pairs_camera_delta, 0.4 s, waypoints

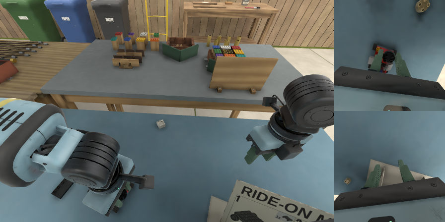R 252 128 400, 0 70 72, 98 -13 12, 45. L -120 227 393, 1 70 72, -37 67 -65, 31. Base. Head -7 46. Camera 1298, 0 -70 -72

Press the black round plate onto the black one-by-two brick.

R: position x=+0 y=+0 z=+0 | L: position x=-55 y=-17 z=+25 rotation rx=+0.5 ry=+3.6 rz=+4.7 grip=-30 | head pan=+0.1 tilt=+0.0
